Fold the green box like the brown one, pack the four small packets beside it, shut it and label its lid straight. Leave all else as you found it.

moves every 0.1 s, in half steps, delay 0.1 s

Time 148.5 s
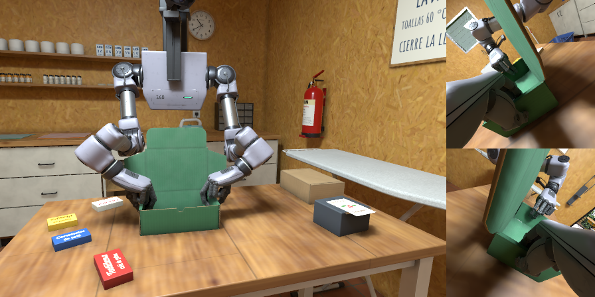C510 R439579451508599510598491519003t513540623i521558625m505558625r488543556l472540551e410538518 L494579462475597494595526520017t515465623i522433625m505433625r489459562l473462557e515550544

L509498504493500534500t501493498i499508498m500507498r500500499
L508498503494500525500t501492498i499508498m500507498l500500499
L506498502498500513500t501492498i499509498r500500499
Lt501491498i499510498m500509497r500500499
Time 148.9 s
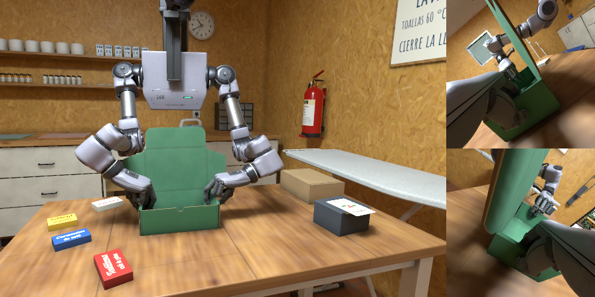C510 R439579451508599510598491519003t513540623i521558625m505558625r488543556l472540551e410538518 L494578462456589490588545518015t515463622i522434625m505434626r489459561l473462555e524549548

Lt501491497i499511497l500500499
Lt501490497m500510496r500500499
L502500501501500491500t502488496i499512496m500510495
L497500500504500478500
L496498499507500470500t502486495i499513496m500511495r500499499l500499499
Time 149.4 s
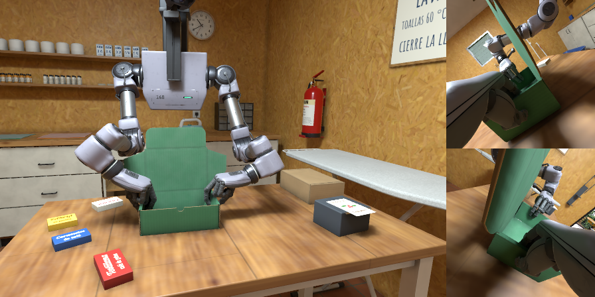C510 R439579451508599510598491519003t513540623i521558625m505558625r488543556l472540551e410538518 L494578463458590491588543519014t515463623i522434626m505434626r488459560l473462554e524549547

L496498499506500467500
L496500499506500467500t502483493m500511496r500499499
L496502499507498466500
L497502500507498466500t503480492i499513496r500500499l500500499
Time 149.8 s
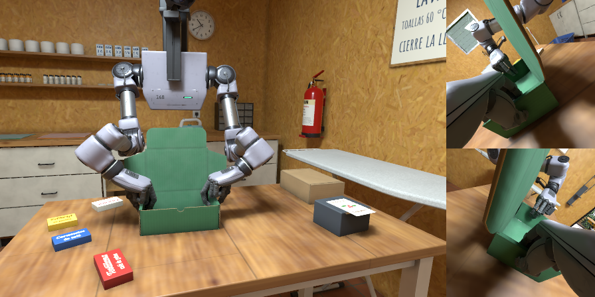C510 R439579451508599510598491519003t513540623i521558625m505558625r488543556l472540551e410538518 L494578462479598495596521520013t515464623i522436625m505436624r488458559l472461553e514550544

L497504500507500466500t503479491r500500499
L500506503504500481500t503477490m500510496
L505506504500500507500
R498516503 L512506504496500526500t503474488i499512496m500511496r500500499
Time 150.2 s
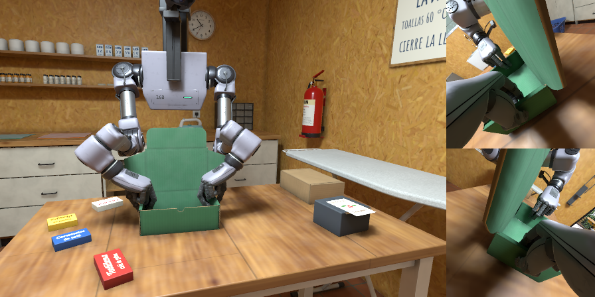C510 R439579451508599510598491519003t513540623i521558625m505558625r488543556l472540551e410538518 L493578462499600499598501521013t515465624i522437625m505437624r488458558l472461553e502549540

L512504504494500533500
L509504504492500531500t504474487i499515495m500512495l500499499
L509502504494500533500
L509502504494500533500t504474487i499517494m500515494r500499499
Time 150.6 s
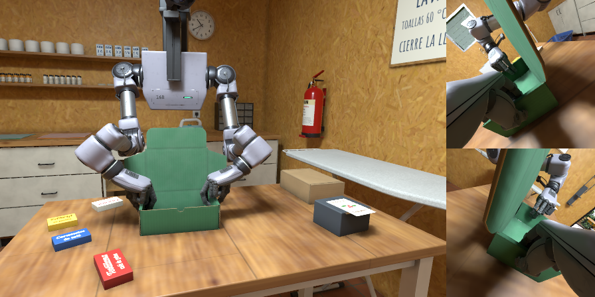C510 R439579451508599510598491519003t513540623i521558625m505558625r488543556l472540551e410538518 L494578462475597494595526520012t515463622i522436625m505436625r488458557l472460552e518550545

L508500503493500534500
L506500502494500528500
Lt504477489i498519493m500517492r500500499l500500499
L502498501
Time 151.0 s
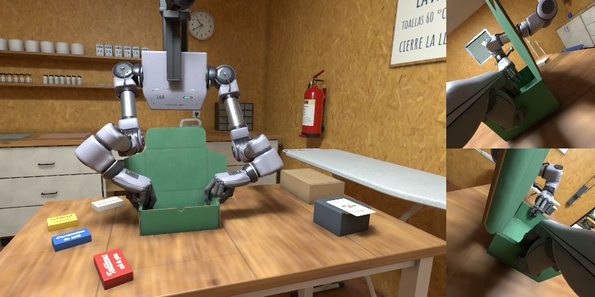C510 R439579451508599510598491519003t513540623i521558625m505558625r488543556l472540551e410538518 L494578462457590491588544518012t515461621i522434626m505434626r488457556l472460552e524549547

hold
hold
L499498502500500493500
L497498500504500481500
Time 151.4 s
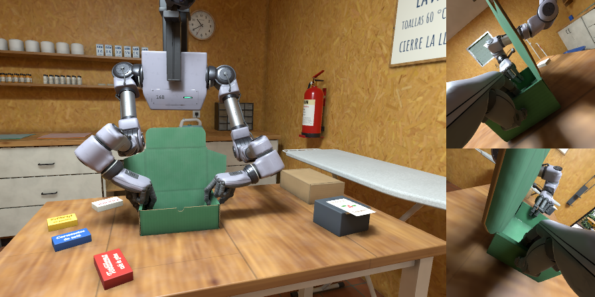C510 R439579451508599510598491519003t513540623i521558625m505558625r488543556l472540551e410538518 L494578462457590491588544518012t515461621i522434626m505434626r488457556l472460551e525549547

L494498501507498470500
L494500501506500467500
L493502500507500466500
L496502499507500466500
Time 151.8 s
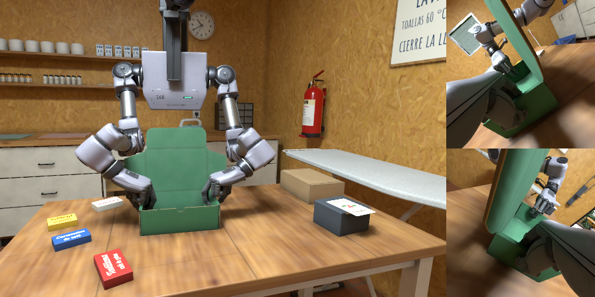C510 R439579451508599510598491519003t513540623i521558625m505558625r488543556l472540551e410538518 L494578462477597494595524520012t515462622i522436625m505436625r488457556l472460551e517550545

L496504499506500467500
L497506500507500466500
L500506503506500482500t504473487i499516494m500513494
L506506502500500507500
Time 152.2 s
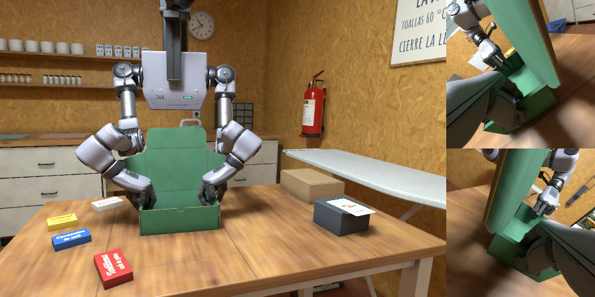C510 R439579451508599510598491519003t513540623i521558625m505558625r488543556l472540551e410538518 L493578462499600499598501521012t515465623i522438624m505438623r488457556l472460551e504550540

L512506504494500525500t504470486i499513496m500511496
L512504504495498531500
L512504504494500533500
L509504504493500534500t504473487i499516494m500514494
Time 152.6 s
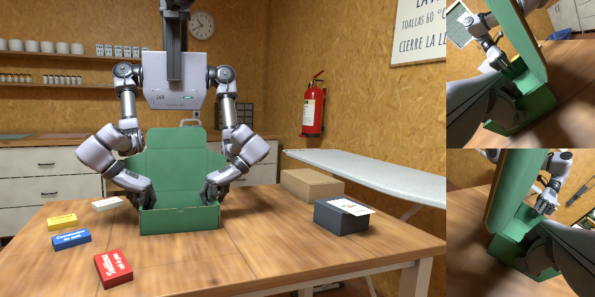C510 R439579451508599510598491519003t513540623i521558625m505558625r488543556l472540551e410538518 L494578462481598496596520520012t515463623i522436625m505436624r488457556l472460551e511550543

L509502504493500534500
L508502503493500534500
L506500502496498526500t504476488i499519493m500516492
hold
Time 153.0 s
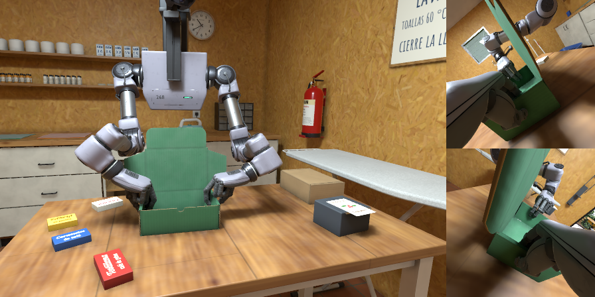C510 R439579451508599509598491519003t513540623i521558625m505558625r488543556l472540551e410538518 L494578462459591491589542518011t515461622i522435626m505435626r488457556l472460551e523549547

L502498501499500504500t504478490m500517492
hold
hold
hold
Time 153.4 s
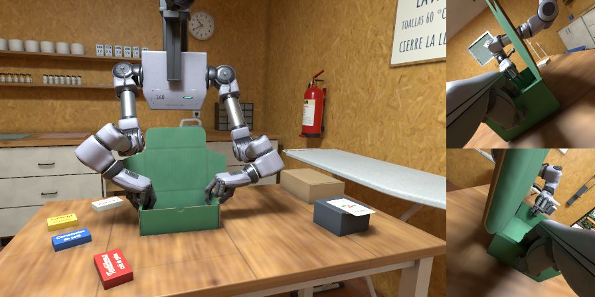C510 R439579451508599510598491519003t513540623i521558625m505558625r488543556l472540551e410538518 L495578462456589491587545518011t515461621i522435625m505435626r488457556l472460551e525549548

hold
L499500502503500490500
L494500501506500475500
L493500500506500467500
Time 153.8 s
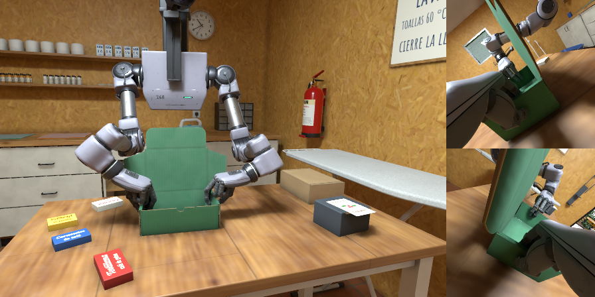C510 R439579451508599510598491519003t513540623i521558625m505558625r488543556l472540551e410538518 L494578462461592492590539519010t515461622i522436625m505436625r488457556l472460551e523549547

L493500500506500467500
L494502501506500467500
L494504501507498466500t504475489i499516494m500514494
L494506501507498466500
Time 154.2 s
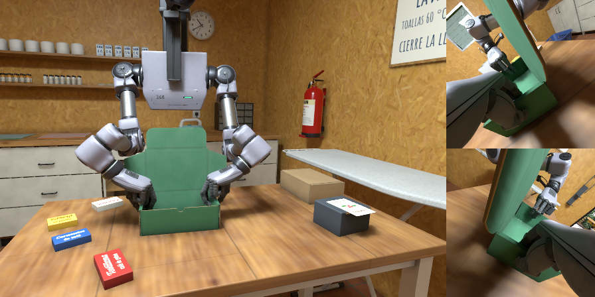C510 R439579451508599510598491519003t513540623i521558625m505558625r488543556l472540551e410538518 L494578462485599496597516520010t515463623i522438625m505438624r488457556l472460551e512550544

L497506500507500470500
L502506501503500492500t504473486i499514495m500511495
L508506503498500516500
L512506504493500530500
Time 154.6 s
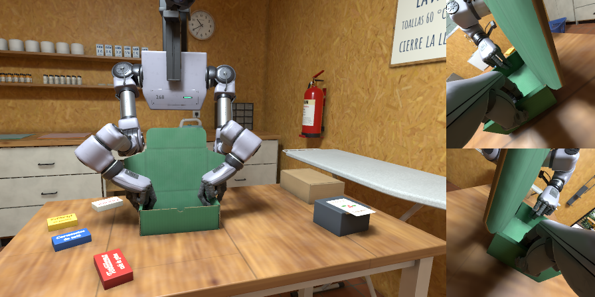C510 R439579451508599509598491519003t513540623i521558625m505558625r488543556l472540551e410538518 L493578462496600499598504521010t515465623i522439624m505439623r488457556l472460551e503549540

L511504505494500533500
L509504504494500533500
L508502503493500534500t504475488
L509502504494500535500
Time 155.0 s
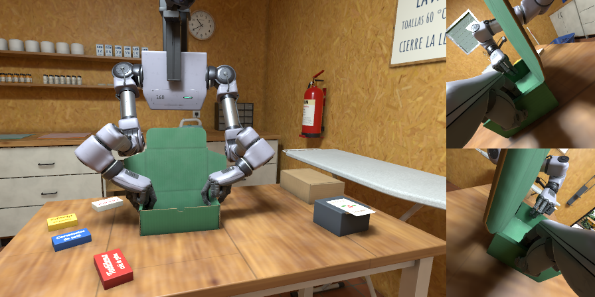C510 R439579451508599509598491519003t513540623i521558625m505558625r488543556l472540551e410538518 L494578462473596494594528520010t515462622i522437625m505437624r488457556l472460551e516550545

L508500503494500533500
L506500502495498521500i499517494m500514494
L503500502t503477490
L500500503499500504500
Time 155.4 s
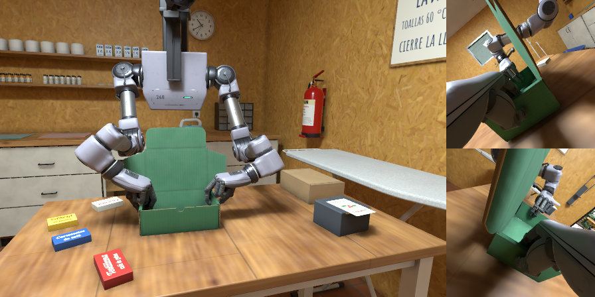C510 R439579451508599509598491519003t513540623i521558625m505558625r488543556l472540551e410538518 L495578462457590490588544519009t515461621i522436625m505436625r488457556l472460551e524549548

hold
Lt504479490i499518493m500516492
hold
hold
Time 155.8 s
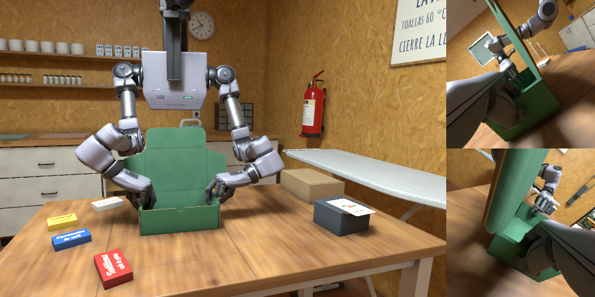C510 R439579451508599509598491519003t513540623i521558625m505558625r488543556l472540551e410538518 L495578462456589490587545519009t515460621i522436625m505436625r488457556l472460551e525549548

L497500500504500488500
L494500501507500473500
L493498500506500467500
L494500501506500467500t504478490m500514494
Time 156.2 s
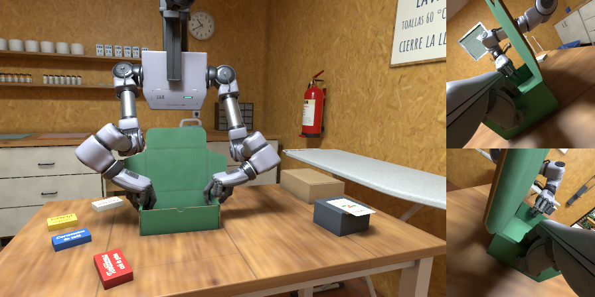C510 R439579451508599509598491519003t513540623i521558625m505558625r488543556l472540551e410538518 L494578462468594493592533520009t515461622i522438625m505437624r488457556l472460551e521550546

L494502501506500467500
L494504501508500469500
L494504501509500467500t504475489i499514495m500511495
L497506500507500470500
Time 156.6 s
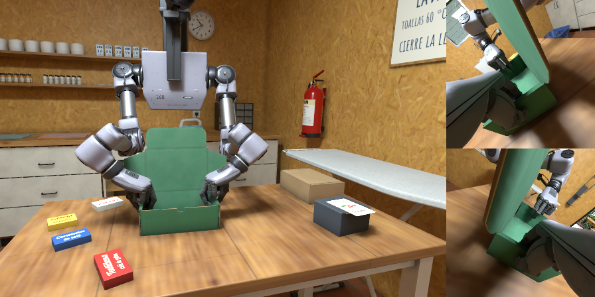C510 R439579451508599509598491519003t513540623i521558625m505558625r488543556l472540551e410538518 L494578462490600498597510521009t515463622i522439624m505439623r488457556l472460551e509550542

L500506503501500491500
L508506503497500518500t504473487m500509497
L509506504493500530500
L511504505494500533500
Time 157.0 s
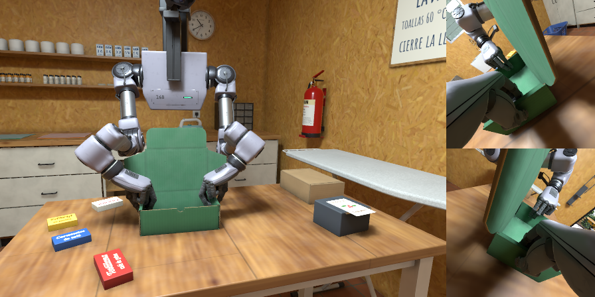C510 R439579451508599509598491519003t513540623i521558625m505558625r488543556l472540551e410538518 L494578462490599498597510520009t516463623i522439624m505439623r488457556l472460551e506550541

L509504504494500533500
L509504504493500534500
L508502503494498535500t503475488m500512494
L508502503494498533500
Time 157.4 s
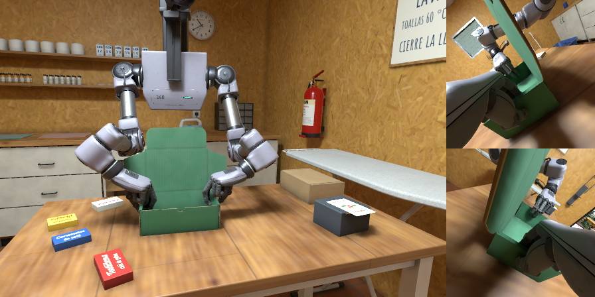C510 R439579451508599509598491519003t513540623i521558625m505558625r488543556l472540551e410538518 L494578462467594493592534519009t515461622i522438625m505438625r488457556l472460551e519550546

L505500504496500522500t503477489i499516494
L503500502499500509500
hold
L500500503t504479490m500514493
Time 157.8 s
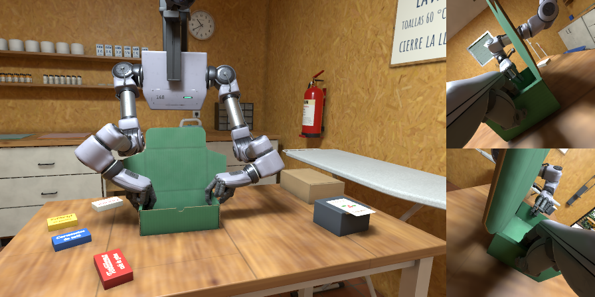C510 R439579451508599509598491519003t513540623i521558625m505558625r488543556l472540551e410538518 L495578462456589491587545519008t515460621i522437625m505437625r488457556l472460551e525549548

L499500502500500500500
L497500500501500488500
L494500501506500475500
L493500500508500469500
L493500500506500467500
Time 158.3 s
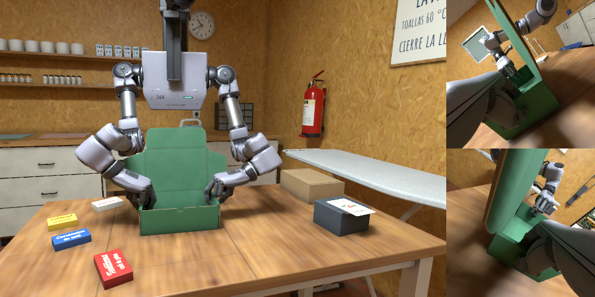C510 R439579451508599509598491519003t513540623i521558625m505558625r488543556l472540551e410538518 L494578462465593492591536519007t515460621i522438625m505438624r488457556l472460551e521550547

L493502500506500467500m500512495
L494504501507500466500
L494504501507500466500
L494506501507500470500
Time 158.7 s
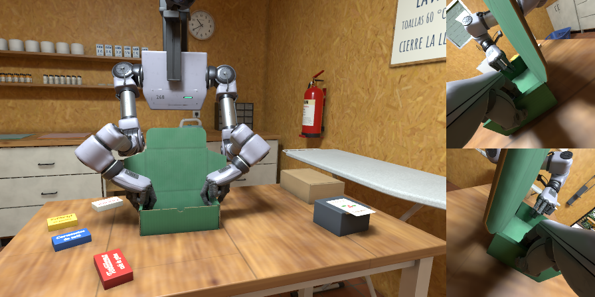C510 R439579451508599509598491519003t513540623i521558625m505558625r488543556l472540551e410538518 L494578462488599497597513520007t515462622i522439624m505439623r488457556l472460551e509550542

L500506503502500494500t503475488i499513495m500509496
L505506504497500518500
L509504504494500528500t504473487i499511496m500507498
L509504504494500533500
